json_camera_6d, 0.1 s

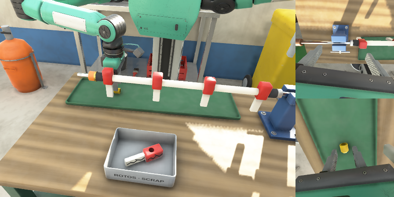R -118 -54 722, -3 79 61, -13 60 -79, 38. L 414 -104 460, -3 78 62, -96 -20 21, 110. Camera 454, 3 -79 -62
{"right": {"position": [-0.118, -0.054, 0.722], "rotation": [0.991, 0.099, -0.085, -0.128, 0.605, -0.786], "gripper": 0.038}, "left": {"position": [0.414, -0.104, 0.460], "rotation": [-0.286, 0.587, -0.757, -0.958, -0.201, 0.206], "gripper": 0.110}}

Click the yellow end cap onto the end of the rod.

{"right": {"position": [-0.117, -0.051, 0.724], "rotation": [0.991, 0.099, -0.084, -0.128, 0.605, -0.786], "gripper": 0.038}, "left": {"position": [0.413, -0.104, 0.460], "rotation": [-0.286, 0.587, -0.757, -0.958, -0.201, 0.206], "gripper": 0.110}}
